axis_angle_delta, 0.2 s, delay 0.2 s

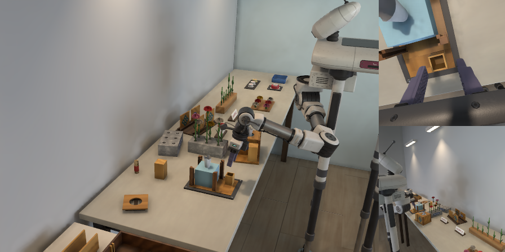R 494 450 915, 21 1 -98, -3 -100 -2, 47. Base. Camera 136 1923 1742, 33 -86 -40, -93 -36 2

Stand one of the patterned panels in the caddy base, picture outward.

position: -0.6 -10.5 4.4; rotation: 0.17 0.11 -0.98 14.3; gripper: 4.4
base: 0.0 0.0 0.0
